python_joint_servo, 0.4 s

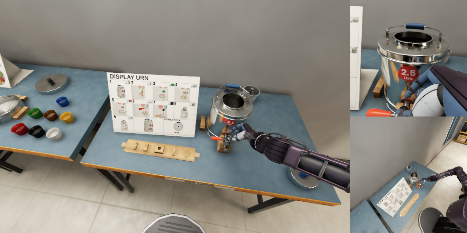R joints 57 64 -91 112 16 -30 114, 490 -165 140, 15 59 -80, 97 -24 0, 12, tips 13 22 104, 13 56 105, 5 36 62, -8 35 55, -18 32 50. Torso joints 761. Base. Camera 126 9 676, 62 10 -78, 15 -99 0
arm.servo_j([1.001, 1.120, -1.588, 1.956, 0.286, -0.521, 1.992])
arm.gripper.move(0.012)
arm.move_thumb(0.013, 0.022, 0.104)
arm.move_index(0.013, 0.056, 0.105)
arm.move_middle(0.005, 0.036, 0.062)
arm.move_ring(-0.008, 0.035, 0.055)
arm.move_little(-0.018, 0.032, 0.050)
torso.move(0.761)
base.move(0.000, 0.000, 0.000)

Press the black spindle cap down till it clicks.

arm.servo_j([1.124, 1.105, -1.709, 1.957, 0.333, -0.531, 1.833])
arm.gripper.move(0.002)
arm.move_thumb(0.013, 0.027, 0.104)
arm.move_index(0.014, 0.047, 0.106)
arm.move_ring(-0.008, 0.034, 0.055)
arm.move_little(-0.017, 0.032, 0.049)
torso.move(0.762)
